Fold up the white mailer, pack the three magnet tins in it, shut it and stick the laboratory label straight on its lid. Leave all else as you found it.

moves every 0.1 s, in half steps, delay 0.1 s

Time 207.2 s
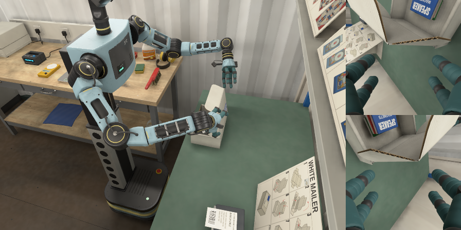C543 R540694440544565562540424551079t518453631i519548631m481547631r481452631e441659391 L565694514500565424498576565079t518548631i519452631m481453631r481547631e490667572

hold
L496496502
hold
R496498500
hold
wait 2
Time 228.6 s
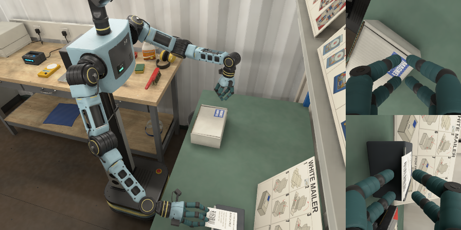C543 R519731349597518487518402497023t519480631i519519630m481519631r481481630e419683406 L557710507486599496595514528006t518511631i519489631m481489631r481510631e500658553

Rt500504501i500497501m500497501r500503501
Rt500504501i500496501m500496501r500503501
R498498502t500504501i500497501m500497501r500503501
Rt500506500i500495500m500495500r500505500
Rt500506500i500495500m500494500r500505500
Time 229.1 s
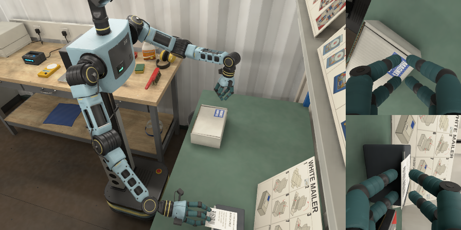C543 R519731349598517487517401498012t519486632i519514631m481514631r481486631e421683406 L556710507486599496595514528006t518511631i519489631m481489631r481510631e500658553

Rt500506500i500495500m500494500r500505500
Rt500506500i500495500m500495500r500505500
Rt500506500i500495500m500494500r500505500
Ri500495500m500495500r500505500
Rt500503498i500496498m500496498r500504498
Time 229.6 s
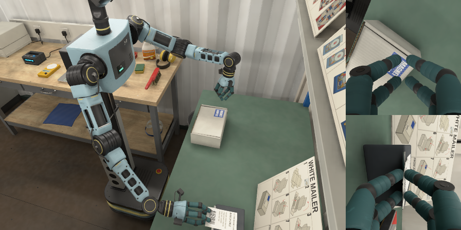C543 R519731350598517487517401498000t519494632i519508632m481507632r481493631e421683406 L556710507486599496595514528006t518511631i519489631m481489631r481510631e500658553

Rt500508496i500489494m500489494r500510495
Rt500512493i500482490m500483490r500516491
Rt500513493i500481490m500482490r500517491
Rr500516491
Ri500483491
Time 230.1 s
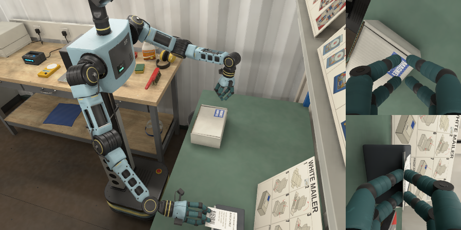C543 R520731349598517486517401498000t519495631i519507630m481506630r481494630e421683406 L556710507486599496595514528006t518511631i519489631m481489631r481510631e500658553

R494496503
R488482501
R480464502500500502500
R466448504500500504500
R455436508501500506500e403502484
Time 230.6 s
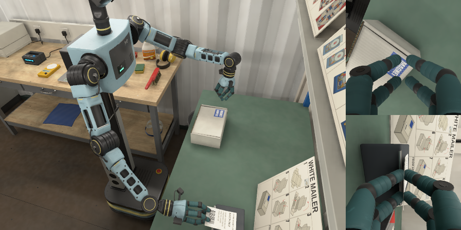C543 R517727349597519486518402498000t519496630i519507630m481506630r481495630e414684406 L557710507486599496595514528006t518511631i519489631m481489631r481510631e500658553

R451432510503500506500e398488472
R449430510503500510500
R447424509504498518500
R445422511505498526500
R460440515507498521500
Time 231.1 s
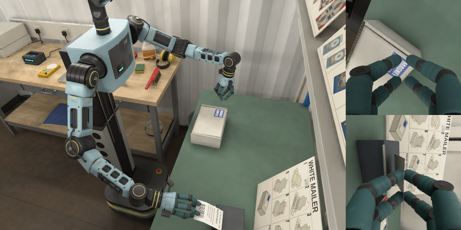C543 R506712350594531486530405495000t519496630i519507630m481506630r481495630e392676396 L556710507486599496595514528006t518511631i519489631m481489631r481510631e500658552

hold
hold
hold
R499496504
hold
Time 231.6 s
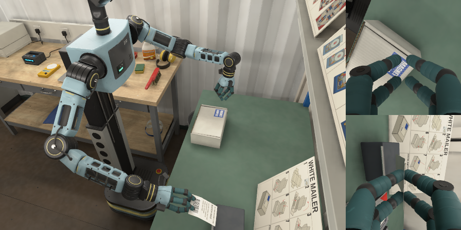C543 R505710352593534487534406493000t519496630i519507630m481506630r481495630e387667389 L556710507486599496595514528006t518511631i519489631m481489631r481510631e500658552

hold
R506498548
R516496595
R523496634e522408433
R520498647500502502500t500510495i500482490m500482490r500515492e538414437
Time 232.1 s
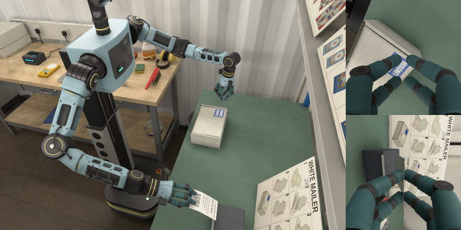C543 R507709362593534487533406494000t519496630i519507630m481506630r481495630e387660384 L556710507486599496595514528006t518511631i519489631m481489631r481510631e500658552

R514502647
R512504646501504506500
R514504645 L496498502
R517502649500502504500
R519500651500502504500
